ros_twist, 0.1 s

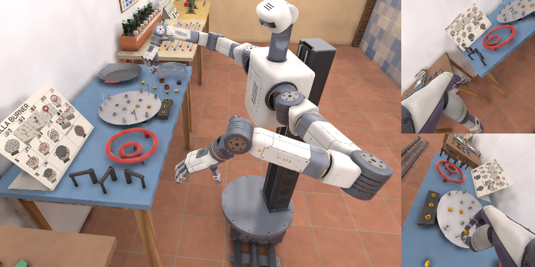R 565 -461 184, 0 0 -100, 66 75 0, 3, tips 15 34 124, 16 60 125, 6 45 62, -10 42 56, -22 41 51. L 420 410 223, 0 0 -100, -94 34 0, 96, tips 15 12 123, 21 -106 124, 4 -106 125, -13 -107 122, -28 -104 102. Base. Camera 489 931 819, -11 -77 -63, -99 14 -1

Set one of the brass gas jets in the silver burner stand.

right_twist: {linear: {x: 0.113, y: 0.129, z: -0.065}, angular: {x: 0.00, y: 0.00, z: 0.22}}
right_gripper: {position: 0.000}
right_thumb: {thumb_x: 0.000, thumb_y: 0.000, thumb_z: 0.000}
right_index: {index_x: 0.000, index_y: 0.000, index_z: 0.000}
right_middle: {middle_x: 0.000, middle_y: 0.000, middle_z: 0.000}
right_ring: {ring_x: 0.000, ring_y: 0.000, ring_z: 0.000}
right_little: {little_x: 0.000, little_y: 0.000, little_z: 0.000}
left_twist: {linear: {x: 0.000, y: 0.000, z: 0.000}, angular: {x: 0.00, y: 0.00, z: 0.00}}
left_gripper: {position: 0.096}
left_thumb: {thumb_x: 0.000, thumb_y: 0.000, thumb_z: 0.000}
left_index: {index_x: 0.000, index_y: 0.000, index_z: 0.000}
left_middle: {middle_x: 0.000, middle_y: 0.000, middle_z: 0.000}
left_ring: {ring_x: 0.000, ring_y: 0.000, ring_z: 0.000}
left_little: {little_x: 0.000, little_y: 0.000, little_z: 0.000}
cmd_vel: {linear: {x: 0.000, y: 0.000}, angular: {z: 0.00}}
